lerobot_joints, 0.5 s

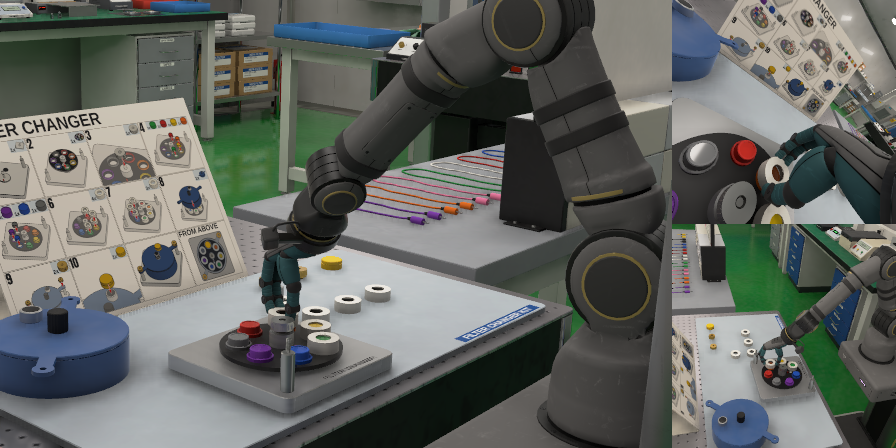R joints -11 18 -9 119 -54 17 78, 512 -10 69, 0 1 -100, 91 -42 0, 31, tips 13 16 104, 20 60 105, 6 61 105. Torso joints 502. Base. Camera -357 995 537, 60 -76 -26, -78 -63 4
{"j1.pos": -11.2, "j2.pos": 18.3, "j3.pos": -8.6, "j4.pos": 118.6, "j5.pos": -54.2, "j6.pos": 16.9, "j7.pos": 77.5, "grip.pos": 39, "thumb_x.pos": 13.1, "thumb_y.pos": 16.4, "thumb_z.pos": 104.5, "index_x.pos": 20.2, "index_y.pos": 60.1, "index_z.pos": 105.1, "middle_x.pos": 5.7, "middle_y.pos": 60.9, "middle_z.pos": 105.1, "t1.pos": 501.8, "forward.pos": 0.0, "left.pos": 0.0, "turn_left.pos": 0.0}

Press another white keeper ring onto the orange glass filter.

{"j1.pos": -12.7, "j2.pos": 19.4, "j3.pos": -10.2, "j4.pos": 118.9, "j5.pos": -56.5, "j6.pos": 15.8, "j7.pos": 80.4, "grip.pos": 21, "thumb_x.pos": 13.6, "thumb_y.pos": 26.5, "thumb_z.pos": 102.9, "index_x.pos": 19.7, "index_y.pos": 55.8, "index_z.pos": 104.7, "middle_x.pos": 5.6, "middle_y.pos": 55.6, "middle_z.pos": 103.7, "t1.pos": 501.8, "forward.pos": 0.1, "left.pos": 0.1, "turn_left.pos": 0.0}
